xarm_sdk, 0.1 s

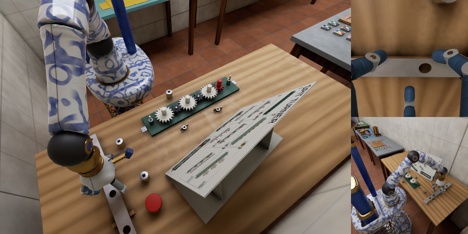R 544 -177 882, 0 -6 -100, 88 -47 3, 73, tips 0 -45 146, 39 23 147, -38 22 147. Base. Camera 773 -45 1423, -51 26 -82, 52 85 -5
arm.set_servo_cartesian([544.1, -177.1, 882.2, 178.3, 3.2, 61.8])
arm.set_gripper_position(438)
arm.move_thumb(0.0, -44.7, 146.3)
arm.move_index(38.6, 22.5, 146.8)
arm.move_middle(-38.4, 22.4, 146.6)
base.move(0.0, 0.0, 0.0)

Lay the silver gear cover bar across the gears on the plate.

arm.set_servo_cartesian([544.1, -180.1, 876.0, 178.3, 3.2, 61.8])
arm.move_thumb(0.0, -44.4, 146.5)
arm.move_index(38.9, 22.8, 146.9)
arm.move_middle(-38.6, 22.7, 146.6)
base.move(0.0, -0.1, 0.0)
